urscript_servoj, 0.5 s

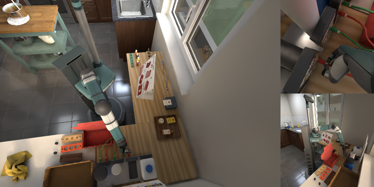R joints 21 67 89 7 129, 629 -200 796, 72 23 -66, -51 -48 -72, 0, tips 17 37 105, 19 54 107, 7 44 68. Torso joints 736. Base. Camera 661 -209 2037, -23 38 -89, 78 62 6
servoj([0.3657, 1.1628, 1.5590, 0.1274, 2.2437])
rq_move(255)
set_thumb([0.017, 0.037, 0.105])
set_index([0.019, 0.054, 0.107])
set_middle([0.007, 0.044, 0.068])
set_torso([0.736])
set_base([0.000, 0.000, 0.0000])

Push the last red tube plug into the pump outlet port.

servoj([0.3681, 1.1799, 1.4987, 0.1683, 2.2411])
set_thumb([0.019, 0.049, 0.099])
set_index([0.022, 0.041, 0.099])
set_middle([0.007, 0.044, 0.064])
